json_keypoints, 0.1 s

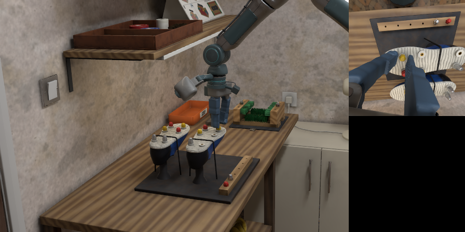R 617 -189 1001, 3 4 -100, 58 81 5, 23. Camera 476 1542 1557, 16 -94 -29, -99 -15 -5
{"arm": {"points": [613.4, -194.3, 1120.9, 604.5, -206.6, 1000.0, 629.3, -171.9, 1002.1]}}

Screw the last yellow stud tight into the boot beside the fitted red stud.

{"arm": {"points": [611.7, -195.4, 1120.3, 609.2, -209.0, 999.2, 614.1, -166.7, 1001.9]}}
